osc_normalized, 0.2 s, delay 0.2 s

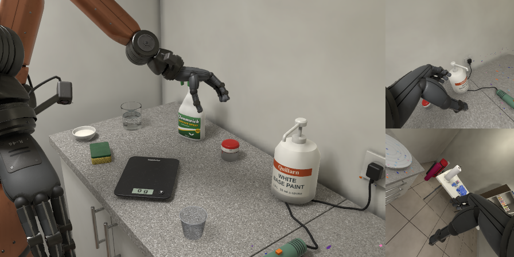R 586 100 1265, 0 0 -100, 100 0 0, 81, tips 13 -10 103, 18 89 104, 3 90 105, -11 90 102. L 268 603 1190, 59 10 -80, -1 -99 -14, 70, tips 13 2 104, 18 -80 105, 3 -80 105, -10 -81 102. Camera 962 20 1575, -71 54 -45, 60 80 1

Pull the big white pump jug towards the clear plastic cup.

[0.000, 0.000, 0.000, 0.000, 0.000, 0.000, -1.00, 0.000, 0.000, 0.000, 0.000, 0.000, 0.000, 0.000, 0.000, 0.000, 0.000, 0.000, 0.000, -0.018, 0.138, -0.052, -0.006, -0.158, 0.126, -0.74, 0.000, 0.000, 0.000, 0.000, 0.000, 0.000, 0.000, 0.000, 0.000, 0.000, 0.000, 0.000]
